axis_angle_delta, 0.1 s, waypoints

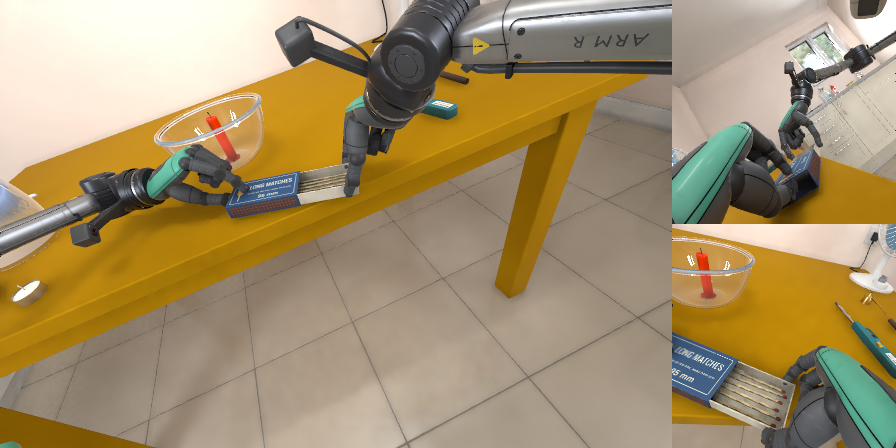R 616 227 770, -17 37 -91, 90 44 1, 38, tips 15 10 124, 15 80 126, 6 45 63, -10 43 56, -22 42 51. L 539 382 779, 33 -71 -62, -28 55 -79, 2, tips 15 -35 124, 16 -58 124, 6 -45 63, -10 -43 56, -22 -42 51. Camera 308 44 993, 60 46 -66, 41 -88 -24

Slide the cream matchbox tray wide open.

right position: -0.1 0.0 0.0; gripper: 2.2; thumb: 0.1 1.1 0.0; index: 0.1 -1.2 -0.1; middle: 0.0 0.0 0.0; ring: 0.0 0.0 0.0; little: 0.0 0.0 0.0
left position: -0.6 1.4 0.0; rotation: 0.12 -0.09 0.99 0.7; gripper: 1.2; thumb: 0.0 0.8 0.0; index: -0.1 -0.8 0.0; middle: 0.0 0.0 0.2; ring: 0.0 0.2 0.4; little: 0.1 0.3 0.3
